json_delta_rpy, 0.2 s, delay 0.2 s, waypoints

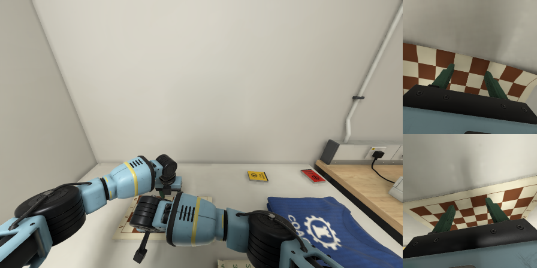R 459 145 893, 34 -1 -94, 0 100 -1, 71. L 609 146 888, 11 1 -99, -2 -100 -1, 70. Base. Head 0 25. Camera 148 0 1440, 91 0 -42, 0 -100 0

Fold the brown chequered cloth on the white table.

{"right": {"position": {"x": 0.1, "y": 1.1, "z": -9.7}}, "left": {"position": {"x": 0.1, "y": -0.5, "z": -9.6}, "rotation": {"roll": -0.1, "pitch": 0.0, "yaw": 0.5}}, "base": {"forward": -0.6, "left": -0.3, "turn_left": 0.0}, "head": {"pan": 0.0, "tilt": 0.2}}
